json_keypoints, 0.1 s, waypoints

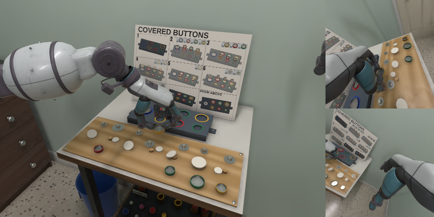R 663 -413 325, 0 0 -100, 100 0 0, 119, tips 21 -14 152, 30 130 154, 6 130 155. L 783 -67 58, 0 -4 -100, -39 92 -4, 16, tips 25 -32 134, 26 -82 136, 9 -55 79. Camera 283 -259 486, 78 28 -55, 33 -94 -1
{"right": {"points": [662.8, -412.5, 445.2, 593.3, -412.7, 325.2, 732.3, -412.8, 325.2], "thumb": [21.3, -13.5, 151.9], "index": [30.0, 129.5, 153.6], "middle": [5.7, 130.2, 154.5]}, "left": {"points": [783.0, -61.8, 177.8, 776.0, -50.0, 57.3, 789.9, -83.4, 58.6], "thumb": [24.7, -31.8, 133.8], "index": [26.1, -82.1, 136.1], "middle": [8.9, -54.9, 79.3]}}

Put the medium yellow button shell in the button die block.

{"right": {"points": [662.8, -413.0, 445.3, 593.3, -413.0, 325.3, 732.3, -413.0, 325.3]}, "left": {"points": [826.7, -98.8, 177.8, 824.3, -93.7, 57.5, 831.5, -113.9, 58.4], "thumb": [24.7, -35.1, 132.1], "index": [26.8, -76.8, 134.3], "middle": [8.9, -55.6, 78.8]}}
